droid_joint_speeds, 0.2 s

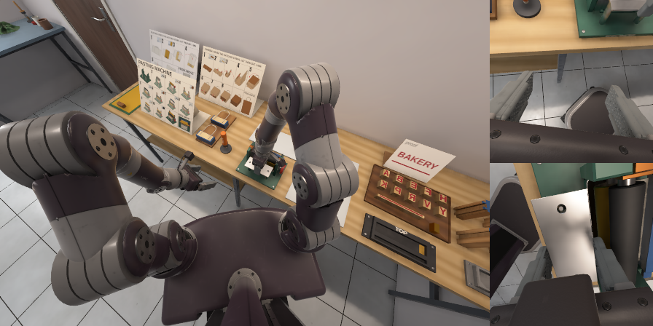R joints -10 22 19 121 1 17 -43, 362 -136 84, 0 0 -100, 79 -62 0, 56. L joints 10 -8 48 130 104 35 16, 326 111 131, 36 -50 -79, -80 -60 1, 94. Torso joints 696. Base. Camera 8 -10 748, 50 -7 -86, -15 -99 0

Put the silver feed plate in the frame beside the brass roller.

[-0.01, 0.08, 0.04, -0.03, 0.00, -0.09, 0.01, 0.46, 0.00, 0.00, 0.00, 0.00, 0.00, 0.00, 0.00, 0.00, 0.000, 0.000, 0.000, 0.00]
